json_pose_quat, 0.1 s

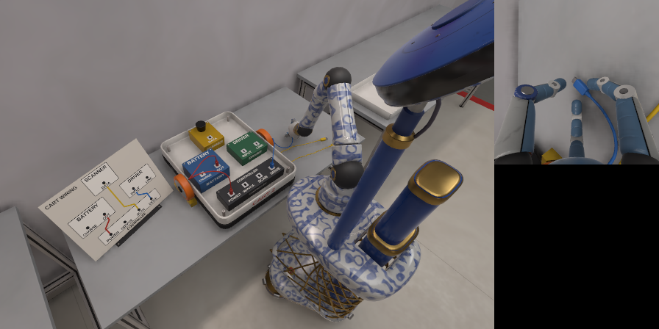R 537 -253 774, 59 -39 -70, -59 38 -71, 38, tips 0 -27 147, 23 13 147, -23 14 147. Base. Camera -183 661 1824, 50 -41 -76, -63 -78 1
{"arm": {"position": [0.537, -0.253, 0.774], "rotation": [0.180, -0.439, 0.812, -0.339], "gripper": 0.038, "thumb": [0.000, -0.027, 0.147], "index": [0.023, 0.013, 0.147], "middle": [-0.023, 0.014, 0.147]}, "base": [0.000, 0.000, 0.000]}

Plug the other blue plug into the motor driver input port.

{"arm": {"position": [0.541, -0.255, 0.764], "rotation": [0.181, -0.439, 0.812, -0.340], "index": [0.023, 0.014, 0.147]}}
